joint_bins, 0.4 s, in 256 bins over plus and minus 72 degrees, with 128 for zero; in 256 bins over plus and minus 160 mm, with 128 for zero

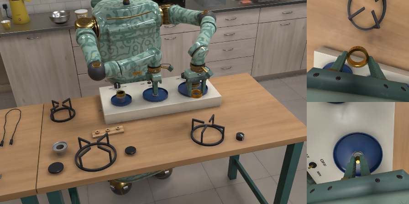R joints 75 12 -85 107 -150 119 154, 364 11 87, 0 0 -100, 98 -19 0, 13. L joints 105 19 -110 68 133 -93 67, 577 131 159, 0 -1 -100, -11 -99 1, 58. Torso joints 354. Base. Camera 1706 -597 947, -77 34 -53, 43 90 -4

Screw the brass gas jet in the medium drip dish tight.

128 128 128 128 128 128 128 55 128 128 128 128 128 128 128 107 128 128 128 128
